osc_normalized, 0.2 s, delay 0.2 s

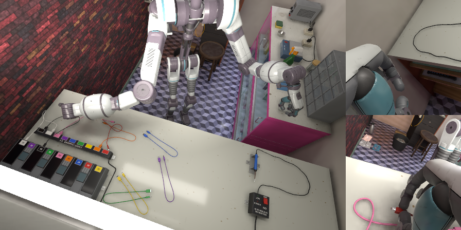R 287 -749 27, -8 -8 -99, -67 74 -1, 0, tips 24 42 133, 31 64 136, 9 55 80. L 621 482 202, 0 1 -100, -94 -35 -1, 2, tips 24 -42 133, 27 -75 135, 9 -54 93. Base. Camera 1010 -382 1102, -48 15 -86, 22 97 5

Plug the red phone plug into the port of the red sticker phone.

[-0.002, 0.001, -0.093, 0.000, 0.000, 0.000, 0.99, 0.000, 0.000, 0.000, 0.000, 0.000, 0.000, 0.000, 0.000, 0.000, 0.000, 0.000, 0.000, 0.000, 0.000, 0.000, 0.96, 0.000, 0.000, 0.000, 0.000, 0.000, 0.000, 0.000, 0.000, 0.000, 0.000, 0.000, 0.000]
